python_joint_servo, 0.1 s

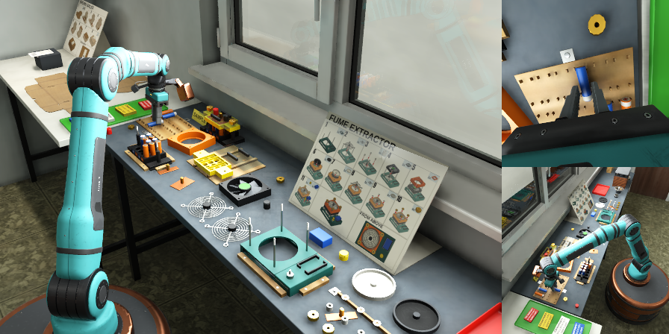R joints -62 27 82 5 76 45, 427 741 31, -11 -3 -99, -28 96 0, 23. Base. Camera 180 -1197 894, 27 83 -49, 95 -32 -2
arm.servo_j([-1.089, 0.464, 1.434, 0.085, 1.319, 0.781])
arm.gripper.move(0.023)
base.move(0.000, 0.000, 0.000)

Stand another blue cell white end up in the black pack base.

arm.servo_j([-1.035, 0.551, 1.318, 0.204, 1.493, 0.713])
